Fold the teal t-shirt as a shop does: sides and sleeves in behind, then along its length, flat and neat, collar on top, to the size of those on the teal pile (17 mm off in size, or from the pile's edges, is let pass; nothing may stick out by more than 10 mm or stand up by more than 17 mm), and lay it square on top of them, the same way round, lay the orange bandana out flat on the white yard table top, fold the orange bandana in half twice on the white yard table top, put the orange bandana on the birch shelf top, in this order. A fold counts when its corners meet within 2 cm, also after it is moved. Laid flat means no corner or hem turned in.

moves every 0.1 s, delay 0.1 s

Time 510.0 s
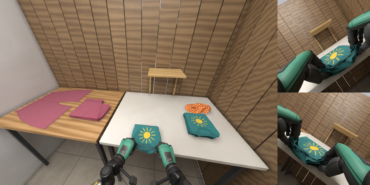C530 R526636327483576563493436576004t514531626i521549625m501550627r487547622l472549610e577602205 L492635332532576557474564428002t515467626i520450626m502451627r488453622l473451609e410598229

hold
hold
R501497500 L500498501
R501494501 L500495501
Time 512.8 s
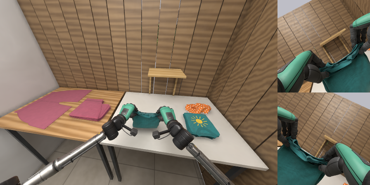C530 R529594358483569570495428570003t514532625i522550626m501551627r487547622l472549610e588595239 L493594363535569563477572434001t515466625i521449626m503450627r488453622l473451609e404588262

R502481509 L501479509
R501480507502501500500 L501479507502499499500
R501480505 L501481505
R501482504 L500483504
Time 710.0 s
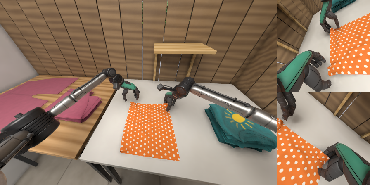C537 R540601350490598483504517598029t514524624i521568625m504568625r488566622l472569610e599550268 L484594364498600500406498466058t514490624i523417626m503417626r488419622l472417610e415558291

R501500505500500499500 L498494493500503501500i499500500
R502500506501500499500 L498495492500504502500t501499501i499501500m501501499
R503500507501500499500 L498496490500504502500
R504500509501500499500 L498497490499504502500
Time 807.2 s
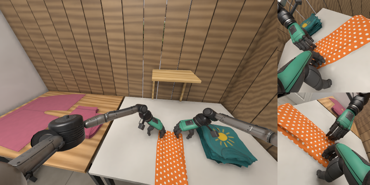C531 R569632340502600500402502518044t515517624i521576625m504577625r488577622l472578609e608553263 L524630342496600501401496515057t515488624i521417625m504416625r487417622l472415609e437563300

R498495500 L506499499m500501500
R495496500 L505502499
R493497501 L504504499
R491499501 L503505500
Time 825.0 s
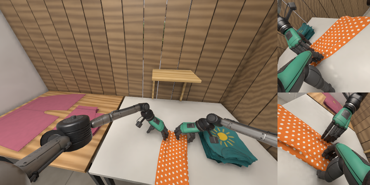C531 R568631335501600500408501538044t515517624i521576625m504576625r488577622l472578609e614551257 L526631342500600506408497539096t515511624i521396625m504395625r487395622l473398603e443564300

R503501499
R504501499
R505501498m500500501
R505501498i501499501
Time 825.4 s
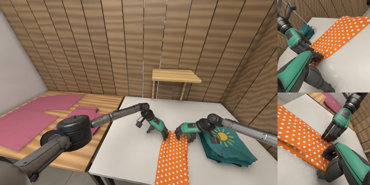C531 R569631335501600500408501538044t515517624i521577625m504577625r488577622l472578609e614551256 L526631342500600506408498539096t515511624i521396625m504395625r487395622l473398603e444564300

R505501498
R505501498
R505501498i500498500m500499500
R505502498
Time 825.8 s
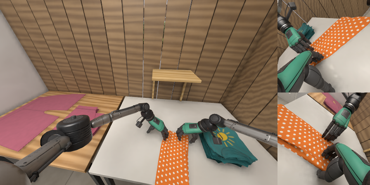C531 R571631334501600500408501538045t515517624i522577626m504577626r488577622l472578609e615551255 L526631342500600506408497539096t515511624i521396625m504395625r487395622l473398603e444564300

R505502498
R505501498i500498499m500499500 Li499500500
Lm500501501
hold
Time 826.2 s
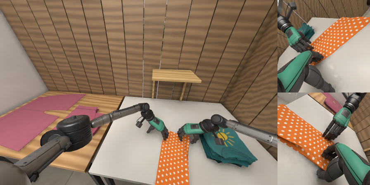C531 R572631333501600500408501538044t515517624i521575625m504577626r488577622l472578609e616550254 L526631342500600506408497539096t515511624i521396625m504395625r487395622l473398603e444564300

R501501500i500501500m500498500
hold
Li501500500
Lm500501500
hold
R500498500 L499500499
R500495500e501494501 L499497499
R499490501 L500493500
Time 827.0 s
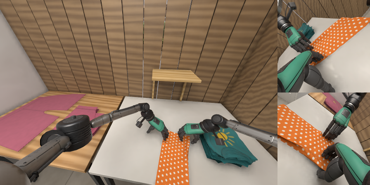C531 R572631333501600499408501538043t515517624i521576625m504575626r488577622l472578609e616550254 L526631342499600506408497539096t515511624i521396625m504395625r487395622l473398603e443564300

R499487502m500501499 L500489501e497491502
R499485504m500501500 L499486503500497499500
R500486508 L497486507500494498500
R500488513 L497489511499492498500
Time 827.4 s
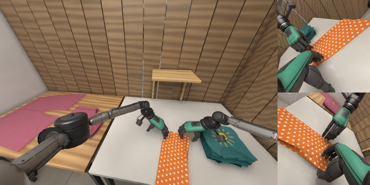C531 R572626334501600499408502538044t515517624i521576625m504576625r488577622l472578609e616548254 L526627343499600506407497537096t515511624i521396625m504396625r487395622l473398603e442562301

R501491516 L496491515499492498500
R502494516 L496493516499492498500
R503497515 L496495515500492498500
R504498516 L496497515500491498500
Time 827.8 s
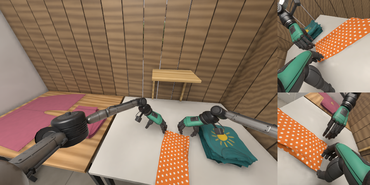C531 R573623340501600499408501538044t515517624i521576625m504576625r488577622l472578609e614548257 L524624348502600505404500527096t515511624i521396625m504396625r487395622l473398603e440561301

R504498516 L496498515500491499500
R504499515 L496498514500492499500
R504499514 L497498513500494499500
R503499511 L497499510500495499500
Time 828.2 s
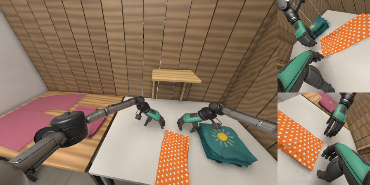C531 R574622347501600499408501538044t515517624i521576625m504576625r488577622l472578609e610549262 L523623354503600505401502515096t515511624i521396625m504396625r487395622l473398603e440561301

R502499508 L499499507500497499500
R501500503
hold
L500500499500500500500
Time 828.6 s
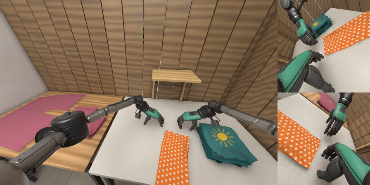C531 R575622349501600499408501538044t515517624i521576625m504576625r488577622l472578609e608550265 L522622357504600505401503512096t515511624i521396625m504396625r487395622l473398603e440561301

hold
Rt500499500i500502500m500501500r500501500l500502500 Li500502501m500501500l500501501
R499497500500501500500t500493500i500507500m500507500r500507500l500507500 L499498500500499500500t500494501i500510501m500506500r500506500l500506503
R498493499501502501500t500488500i500512500m500512500r500512500l501510500 L498495499500497499500t500489501i500513501m500512500r500511500l500509504
R496487499502504502500t500488500i500512500m500512500r500512500l501509499 L496491499499495498500t500487501i500510500m500512500r500511500
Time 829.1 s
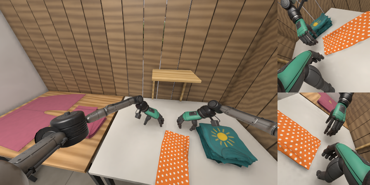C531 R575622349501600499408501539051t515514624i521580625m504580626r488581622l472583610e608549265 L522622357504600505401503511091t515507624i521403626m504400625r487398622l473401605e440561301

R494483498502506504500e510491491 L493488499499493497500t500493501i499500500m500501500l500502501
R491479498502507505500l500503499 L491485499499491497500t500501500i500499500m500501500r500500499l500502501
R489477497503508506500 L489483499498489496500t500499500i500501500m500502500r500503500e474493498
R486476497503509506500 L488482499498488496500t500488500i500507500m500506500l500502501
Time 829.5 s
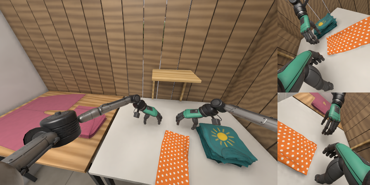C531 R572615349496600503411495546071t515504624i521590625m504590625r488590622l473589609e611546261 L520617356507600504400507500078t515499625i521407626m504406625r487406621l472407608e433560301

R485479497503510506500 L487483498498487496500t501471498i500514500m500508499
R483483497504510506500 L486484497499487495500t500503499i500500499m500501500
R482486497506511507500 L484485498500486494500t499510499m500498500
R480488497506512507500 L483486498501485493500
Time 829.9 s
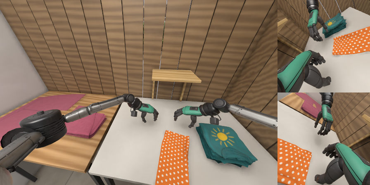C531 R565607348488599509419485557071t515504624i521590625m504590625r488590622l473592608e616544256 L514610356513599504403514482058t516487625i521415626m504412625r487409622l472408608e422557299

R478489497506512506500 L483487497503484492500i500497500
R476490497506512506500 L482488496504483491500
R474491497507513506500e503487497 L481488495504483491500
R475493498506512505500 L482490495504485492500
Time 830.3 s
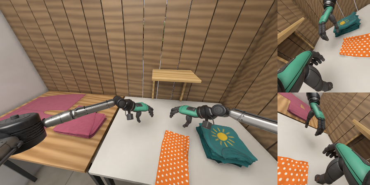C531 R556602347482596520432473568071t515504624i521590625m504590625r488590622l473592608e619542251 L508605355523597512412526461072t515496624i521409625m504410625r487409622l472408608e409556293

R477494498505509505500 L484492496503487493500
R478496497504508505500 L486493497503488494500e482499486
R477498497504508505500 L487494497502489494500
R477498498504508504500 L487494497503490495500
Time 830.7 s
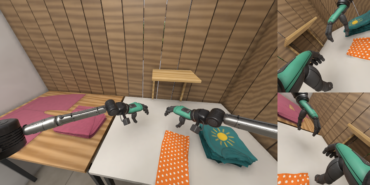C531 R547600346479593529444464574071t515504624i521590625m504590625r488590622l473592608e619538251 L501601354529593522423536447072t515496624i521409625m504410625r487409622l472408608e399555286

R482499500504507503500 L488496497502491496500
R487498501503505503500 L491497498502493497500
R494499500502503502500 L495499499501496498500
hold
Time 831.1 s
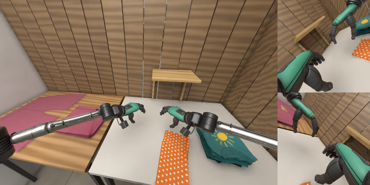C531 R540600347478591535452458577071t515504624i521590625m504590625r488590622l473592608e618547251 L497600353531591528432542440072t515496624i521409625m504410625r487409622l472408608e394557281

R501500500
hold
hold
L499499500 B498499499
B490495495
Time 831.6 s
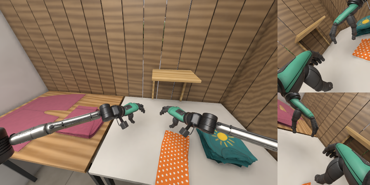C531 R540600347478591536452458577071t515504624i521590625m504590625r488590622l473592608e618548250 L497600353531591528432542440072t515496624i521409625m504410625r487409622l472408608e394558280

B477490490
B464484484
B455480480
B449477477
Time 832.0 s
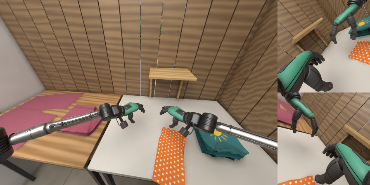C531 R540600346478591535452458577071t515504624i521590625m504590625r488590622l473592608e618548248 L497600352531591527432542440072t515496624i521409625m504410625r487409622l472408608e394557278

L501499498 B446476476
B447477477
B453479479
B462483483
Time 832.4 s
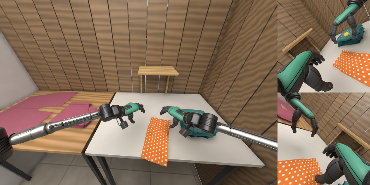C531 R539600347478591536452458577071t515504624i521590625m504590625r488590622l473592608e618548251 L497600353531591528432542440072t515496624i521409625m504410625r487409622l472408608e393558280

B473488488
B486494494
hold
hold
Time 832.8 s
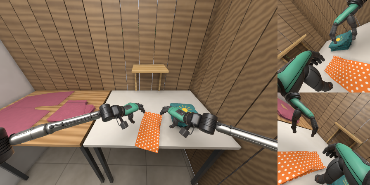C530 R539599347478590536453457577071t515504624i521590625m504590625r488590622l473592608e617548252 L497599353531591529432542440072t515496624i521409625m504410625r487409622l472408608e393558282

hold
hold
hold
hold
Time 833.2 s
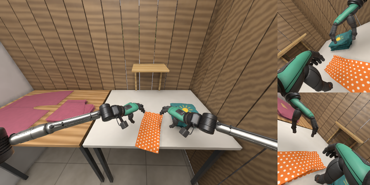C531 R540600346478591536452458577071t515504624i521590625m504590625r488590622l473592608e618548250 L497600353531591528432542440072t515496624i521409625m504410625r487409622l472408608e394558279

hold
hold
hold
hold
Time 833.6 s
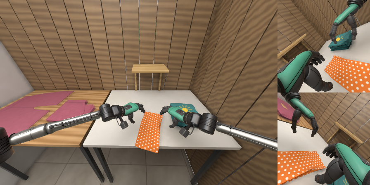C531 R540600346478591536452458577071t515504624i521590625m504590625r488590622l473592608e618548250 L497600353531591528432542440072t515496624i521409625m504410625r487409622l472408608e394558280

R500500496 L499500496
R500500493501501501500 L499501494501499499500
R499501489502502501500 L498502490502498498500
R498502486503502501500 L497503487502498498500
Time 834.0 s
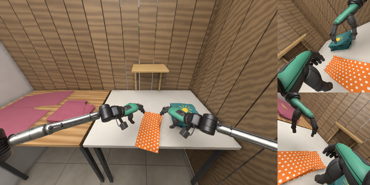C531 R540600345478590536453457577071t515504624i521590625m504590625r488590622l473592608e618549249 L497600352531591529433542440072t515496624i521409625m504410625r487409622l472408608e393558279

R498503482503503502500 L496504484503497498500
R498504480504503502500 L496506483503496497500
R497506477504504502500 L497508480503496496500
R496508476505504502500 L497509479504496496500
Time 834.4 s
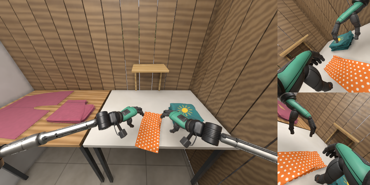C531 R539601339477588541457453577071t515504624i521590625m504590625r488590622l473592608e620554242 L495602346533588533437547438072t515496624i521409625m504410625r487409622l472408608e390562273

R495509476505504503500 L497510478504496496500
R494510477505504503500 L498512479504495496500
R494510478505505503500 L498512481504495496500
R494512478505505503500e497514483 L499513482505495496500
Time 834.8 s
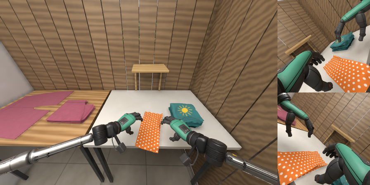C531 R537604330477584548463446576071t515504624i521590625m504590625r488590622l473592608e620561233 L494606338536584540443554437072t515496624i521409625m504410625r487409622l472408608e388569264

R493513479505504502500 L500514483505496496500
R491514479505504502500 L501516483505496496500
R490516480506504502500 L502517484505496497500
R489517480506504502500 L503519484505496497500e511523469
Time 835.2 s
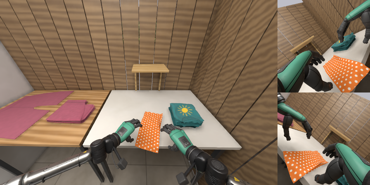C531 R534609321477580555470440574071t515504624i521590625m504590625r488590622l473592608e619566227 L494611331538579548451561438072t515496624i521409625m504410625r487409622l472408608e390578252

R489519481506504502500 L504520485504496497500e515523467
R488520484506504502500 L504521487504497497500e520525463
R489522487505504502500 L504522490505497497500e525526459
R490522491505504501500 L503523492505496497500e531525457
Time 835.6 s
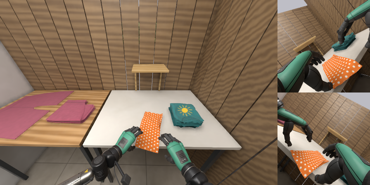C531 R530617314478574563476433570071t515504624i521590625m504590625r488590622l473592608e615575220 L495619326539575554457567439072t515496624i521409625m504410625r487409622l472408608e396588239

R492522495505504501500 L504521496504496497500
R494522498504503501500 L504520500504497498500
R496522500503502501500 L503518503503498498500e558520455
R496520502 L502518504502499499500e573517453
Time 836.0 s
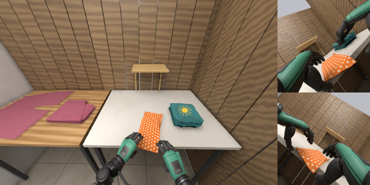C531 R527626312480569569481428567071t515504624i521590625m504590625r488590622l473592608e608583218 L497628324539570560462572441072t515496624i521409625m504410625r487409622l472408608e410597222

R497518502501501500500 L501516504502499499500e570510464
R498515503501501500500 L501514504e556505478
R499511503502501500500 L501508504501498499500e535501491
R499508502 L501507503e519501497
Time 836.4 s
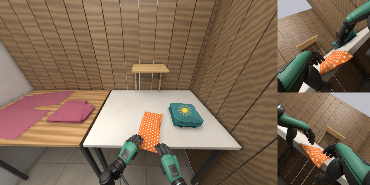C531 R525633313481568571482426565071t515504624i521590625m504590625r488590622l473592608e604587218 L497634326539567563464574443072t515497624i521409625m504410625r487409622l472408608e436602208

R500504501 L501503502501499500500e507500500
L500501501501500500500e502501501
hold
hold
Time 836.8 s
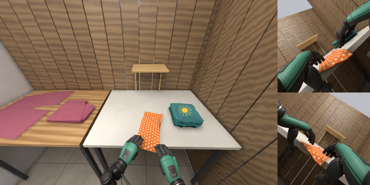C531 R525635313481567572482426564071t515504624i521590625m504590625r488590622l473592608e603588218 L497636327538567564465574443072t515497624i521409625m504410625r487409622l472408608e441602207

hold
L501499500
L502498501
L504495502499501500500
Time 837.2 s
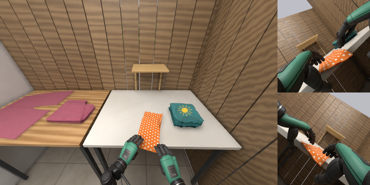C531 R525635313481567572482426564071t515504624i521590625m504590625r488590622l473592608e603588218 L497636327538567564465574443072t515497624i521409625m504410625r487409622l472408608e441602207

L507493503499502500500
L508492502499502501500
L508492499499501501500
L505493497499501501500
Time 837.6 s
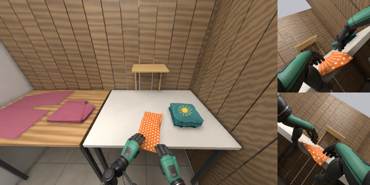C531 R525635313481567572482426564071t515504624i521590625m504590625r488590622l473592608e603588218 L500633328539568562463573443072t515497624i521409625m504410625r487409622l472408608e433603212

L502495494e451491532
L496498492499500501500e450486533
L491499491499499500500e456483530
L488501492499499500500e464483525
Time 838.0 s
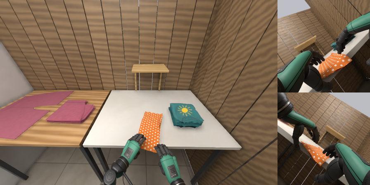C531 R526635313481567572482426564071t515504624i521590625m504590625r488590622l473592608e603588218 L500632325538569561463572442072t515497624i521409625m504410625r487409622l472408608e414600223

L487501493499499500500e471484520
L489501494500499500500e479487515
L492501496500499500500e488491509
Le495496504
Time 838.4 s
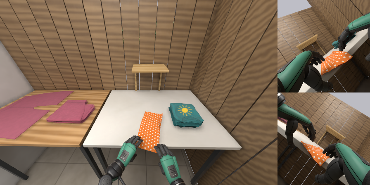C531 R525635313481567572482426564071t515504624i521590625m504590625r488590622l473592608e603588218 L495632322538569562464572441072t515497624i521409625m504410625r487409622l472408608e402593231

hold
hold
hold
R498500502 L500500502
R497500504 L500501503
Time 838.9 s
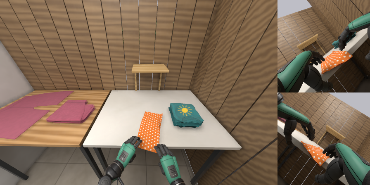C531 R525635313481567572482426564071t515504624i521590625m504590625r488590622l473592608e603588218 L495632322537569562464572441072t515497624i521409625m504410625r487409622l472408608e401592232

R495499507499500500500 L501503505
R494499509 L501504506
R493499510498500500500 L501505506
R493500510 L501506505
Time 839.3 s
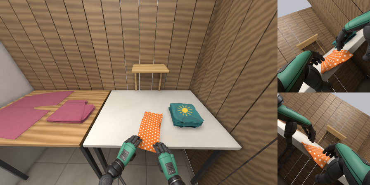C531 R523635316481568571482426565071t515504624i521590625m504590625r488590622l473592608e601590220 L495634324537569562464572441072t515497624i521409625m504410625r487409622l472408608e402593233

R493500510 L501507504
R493500510499500499500 L500507504
R494502511 L500507503
R495505510 L500507503
